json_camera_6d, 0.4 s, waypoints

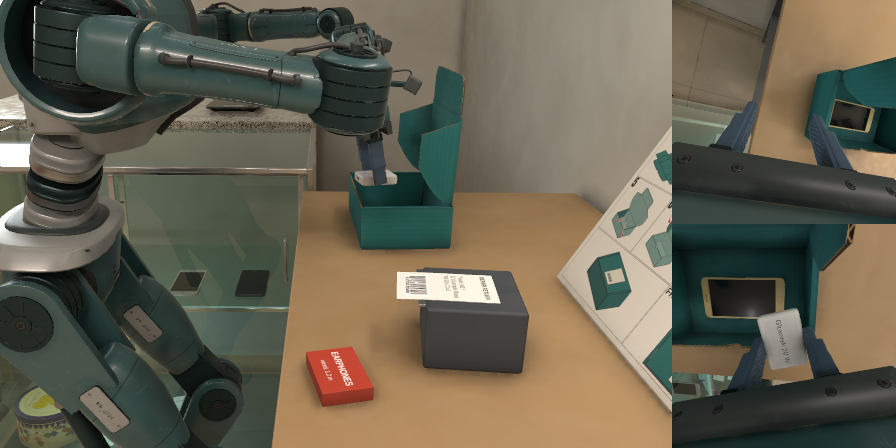R 63 -85 1056, 18 91 38, 29 32 -90, 43. L 76 -221 1335, 37 92 13, 5 12 -99, 60. Base. Camera 1204, 1 -95 -32
{"right": {"position": [0.063, -0.085, 1.056], "rotation": [0.941, -0.269, 0.206, 0.290, 0.325, -0.900], "gripper": 0.043}, "left": {"position": [0.076, -0.221, 1.335], "rotation": [0.928, -0.372, 0.001, 0.050, 0.124, -0.991], "gripper": 0.060}, "base": [0.000, 0.000, 0.000]}

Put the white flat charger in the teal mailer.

{"right": {"position": [0.087, -0.102, 1.146], "rotation": [0.981, -0.194, -0.001, 0.065, 0.336, -0.940], "gripper": 0.039}, "left": {"position": [0.076, -0.221, 1.335], "rotation": [0.928, -0.372, 0.001, 0.050, 0.123, -0.991], "gripper": 0.060}, "base": [0.000, 0.000, 0.000]}
